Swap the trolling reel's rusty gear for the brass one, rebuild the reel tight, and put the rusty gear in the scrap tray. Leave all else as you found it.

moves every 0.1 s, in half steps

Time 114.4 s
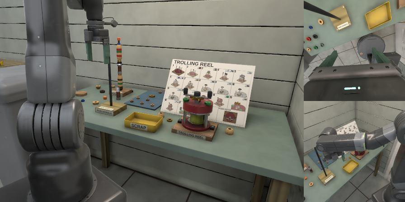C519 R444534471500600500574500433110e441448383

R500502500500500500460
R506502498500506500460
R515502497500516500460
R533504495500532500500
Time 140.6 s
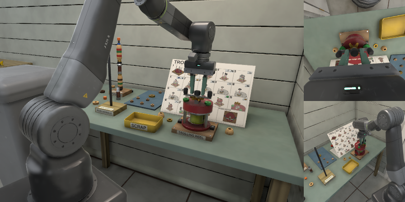C519 R546561450500600500411500545025e481459400

R500502500500458500500
R500502500500406500500
R500502500500384500500
R500502500500382500500
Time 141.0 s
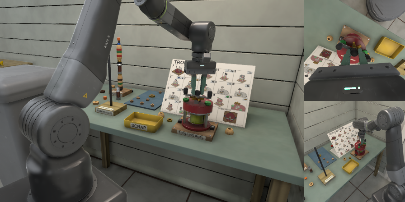C519 R546561450500600500402500479023e481460400

R500502500500382500500
R500502500500380500500
R500502500500380500500
R500502500500380500500
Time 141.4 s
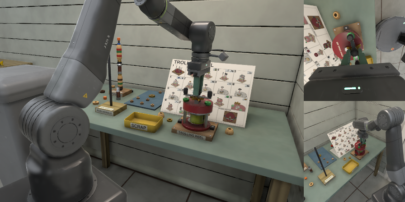C519 R546561450500600500455500411023e481459400

R500502500500380500500
R500502500500382500500
R500502500500382500500
R500502500500380500500
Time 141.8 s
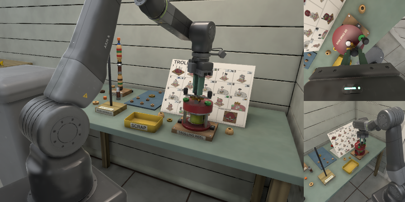C519 R546561450500600500531500405023e481459400

R500502500499380498500
R500502500499380498500
R500502500500380500500
R500502500500380500500
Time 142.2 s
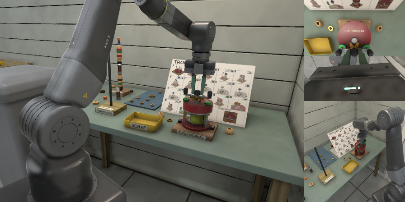C519 R546561450500600500597500476023e481460400

R500502500499382498500
R500502500500382500500
R500502500500380500500
R500502500500380500500
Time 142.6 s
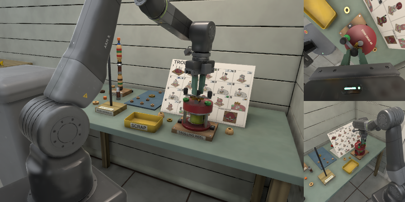C519 R546561450500600500579500561023e481460400

R500502500500380500500
R500502500500380500500
R500500500500380500500
R500498500500382500500
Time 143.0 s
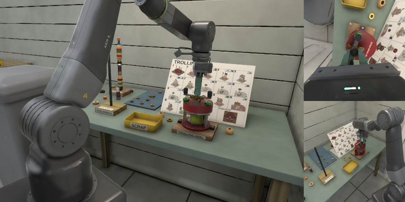C519 R546561450500600500502500600023e481460400

R500496500500382500500
R500496500500388500500
R500496500500430500500
R500496500500474500500
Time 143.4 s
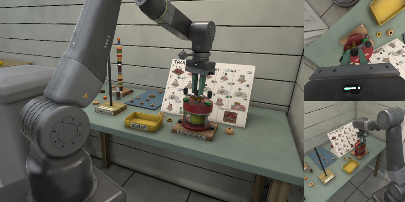C519 R546560450500600500441500581023e481460400

hold
hold
R500496500502502499510
R500496500502502499509
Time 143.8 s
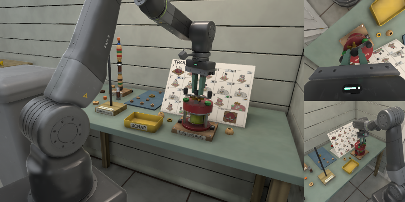C519 R546560450500600500441500581023e481459400

hold
R500496500500500500500
hold
hold
